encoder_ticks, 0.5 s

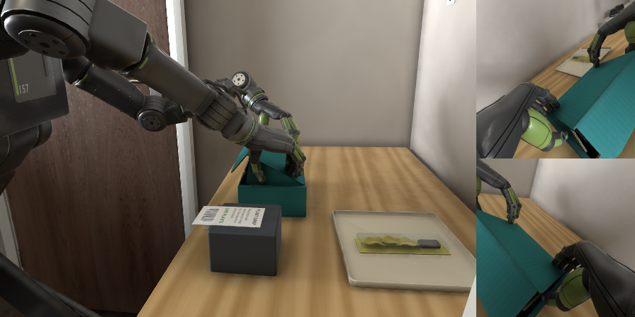R joints 98 26 -125 86 40 -19 92, 610 -42 97, 12 32 -94, 93 30 22, 48, tips 15 15 124, 21 78 126, 5 79 126, -13 80 122, -27 82 110. L joints 45 22 -20 71 62 -67 -18, 630 156 102, 4 -34 -94, -83 52 -22, 42, tips 14 -20 124, 21 -75 125, 4 -78 125, -13 -74 122, -28 -76 110. Torso joints 373. Base. Camera 551 -797 347, -3 96 -28, 100 2 -3
3167,2345,623,3030,2504,1830,3098,48,15,15,124,21,78,126,5,79,126,-13,80,122,-27,82,110,2563,2298,1822,2862,2752,1281,1843,42,14,-20,124,21,-75,125,4,-78,125,-13,-74,122,-28,-76,110,373,0,0,2048

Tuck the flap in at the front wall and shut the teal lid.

3161,2345,624,3031,2502,1827,3100,49,16,16,124,21,80,126,4,79,126,-13,80,122,-27,82,109,2453,2369,1845,3126,2673,1296,1953,62,15,-9,124,21,-85,125,4,-85,125,-13,-85,122,-28,-87,109,373,0,0,2048
